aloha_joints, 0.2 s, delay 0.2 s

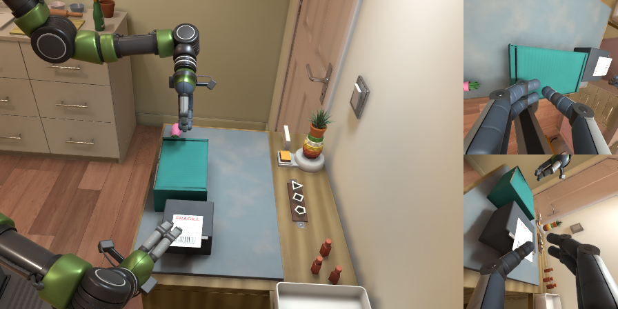R joints 25 18 62 45 -92 -79, 609 -232 988, 49 86 -12, 33 -6 94, 20, tips 0 -19 146, 12 18 147, -12 18 147. L joints 6 25 71 64 -98 91, 623 125 1019, 3 -40 -91, -2 -91 40, 2, tips 0 10 146, 12 -9 147, -12 -9 146. Torso joints 777. Base. Camera 664 -732 1624, 9 77 -63, 100 -4 8
[0.111, 0.438, 1.244, 1.124, -1.708, 1.592, 0.02, 0.000, 0.010, 0.146, 0.012, -0.009, 0.147, -0.012, -0.009, 0.146, 0.441, 0.323, 1.084, 0.780, -1.605, -1.381, 0.16, 0.000, -0.019, 0.146, 0.012, 0.018, 0.147, -0.012, 0.018, 0.147, 0.777, 0.000, 0.000, 0.000]

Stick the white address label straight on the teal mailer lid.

[0.111, 0.438, 1.245, 1.124, -1.708, 1.592, 0.02, 0.000, 0.011, 0.146, 0.012, -0.009, 0.147, -0.012, -0.009, 0.147, 0.467, 0.466, 0.834, 0.695, -1.458, -1.785, 0.16, 0.000, -0.019, 0.145, 0.012, 0.018, 0.146, -0.012, 0.018, 0.147, 0.777, 0.000, 0.000, 0.000]
